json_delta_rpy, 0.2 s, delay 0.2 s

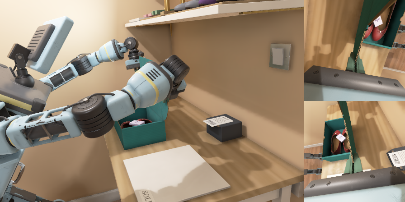R 674 -160 219, 4 71 -71, 100 2 7, 3. L 668 248 224, 7 -24 -97, -100 -1 -7, 3. Base. Camera 374 -1034 504, 25 92 -30, 95 -29 -9

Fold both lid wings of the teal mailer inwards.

{"right": {"position": {"x": -10.8, "y": 1.3, "z": -1.3}, "rotation": {"roll": 0.9, "pitch": -0.2, "yaw": -8.4}, "grip": 0.00}, "left": {"position": {"x": -9.1, "y": 0.0, "z": 0.0}, "rotation": {"roll": -0.7, "pitch": -0.1, "yaw": 8.2}, "grip": 0.00}}
